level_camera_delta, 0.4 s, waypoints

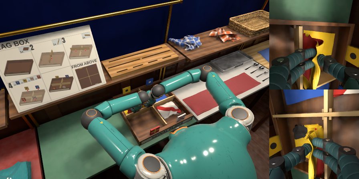R 89 895 758, -23 89 40, 41 46 -78, 0, tips 0 -13 145, 12 5 146, -12 5 146. L 1 893 713, -22 88 42, -42 -48 77, 0, tips 0 12 144, 12 -5 145, -12 -6 147. Base. Camera 1795, 1 71 70, 100 -2 0

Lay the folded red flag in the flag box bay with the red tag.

R539548429469500483499t500508497i500495498m500496498 L538549430470500483499t500494498i500504498m500507497
